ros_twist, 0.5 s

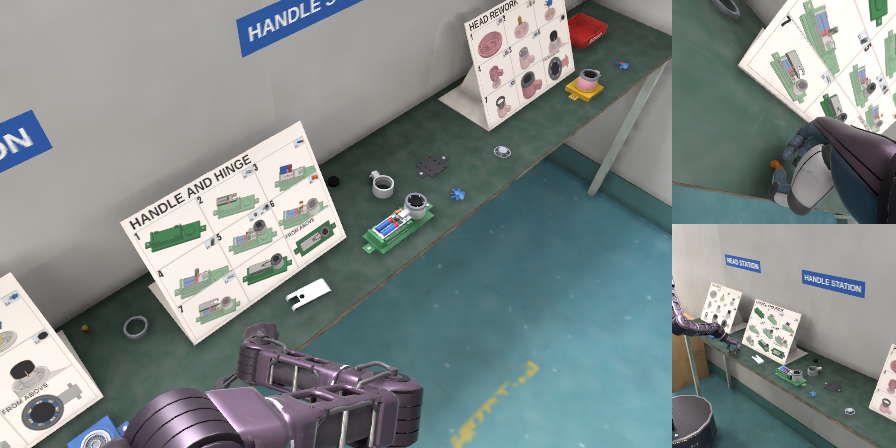R 328 -380 8, -7 -16 -98, 93 -38 0, 6, tips 14 26 91, 15 53 92, 5 37 62, -8 34 56, -18 33 50. Base. Camera -136 -170 1025, 47 -41 -78, -66 -75 0

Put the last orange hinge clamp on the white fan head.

twist: {linear: {x: -0.002, y: -0.001, z: -0.011}, angular: {x: -0.02, y: 0.00, z: 0.00}}
gripper: {position: 0.006}
thumb: {thumb_x: 0.000, thumb_y: 0.000, thumb_z: 0.000}
index: {index_x: 0.000, index_y: 0.000, index_z: 0.000}
middle: {middle_x: 0.000, middle_y: 0.000, middle_z: 0.000}
ring: {ring_x: 0.000, ring_y: 0.000, ring_z: 0.000}
little: {little_x: 0.000, little_y: 0.000, little_z: 0.000}
cmd_vel: {linear: {x: 0.000, y: 0.000}, angular: {z: 0.000}}
